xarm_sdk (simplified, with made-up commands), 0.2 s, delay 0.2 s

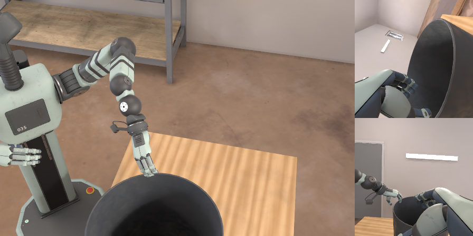R 486 -61 643, -15 80 -59, 86 40 32, 81, tips 13 -10 103, 18 89 104, 3 90 105, -11 90 102. L 633 243 507, 38 21 -90, -83 50 -23, 41, tips 13 -12 104, 17 -67 106, 3 -66 106, -10 -66 102. Camera 1346 -90 1552, -59 36 -72, 53 85 -1
right.set_servo_cartesian([486.1, -61.2, 643.2, 151.6, -48.1, 136.7])
right.set_gripper_position(850)
right.move_thumb(12.5, -10.3, 103.3)
right.move_index(17.8, 89.0, 104.3)
right.move_middle(3.3, 89.6, 105.3)
right.move_ring(-10.6, 89.9, 102.2)
left.set_servo_cartesian([632.8, 242.9, 507.3, -165.5, 21.7, -115.5])
left.set_gripper_position(433)
left.move_thumb(12.8, -12.5, 104.4)
left.move_index(17.5, -66.6, 105.5)
left.move_middle(3.4, -65.6, 105.8)
left.move_ring(-10.5, -65.8, 102.4)

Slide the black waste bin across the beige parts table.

right.set_servo_cartesian([487.2, -61.6, 642.7, 151.5, -48.1, 136.7])
left.set_servo_cartesian([620.1, 249.7, 503.6, -166.9, 22.6, -115.6])
left.set_gripper_position(385)
left.move_thumb(12.7, -14.9, 104.6)
left.move_index(17.5, -64.2, 105.5)
left.move_middle(3.4, -63.6, 105.7)
left.move_ring(-10.5, -64.1, 102.4)
